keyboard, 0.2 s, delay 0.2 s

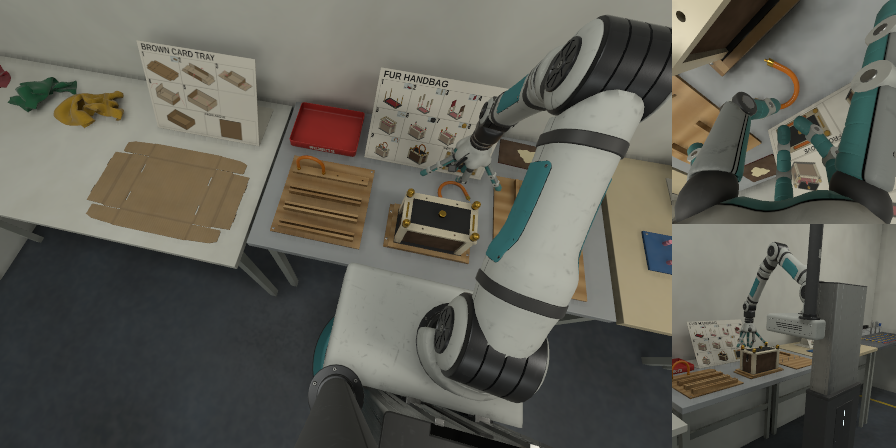R 387 820 522, -1 100 -1, 24 1 97, 26, tips 0 -21 147, 113 -37 129, 12 17 146, -13 17 147, -113 -37 129. Base. Camera 938, 0 92 39, 100 0 0

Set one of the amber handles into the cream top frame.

> d7 f19 w9 x2
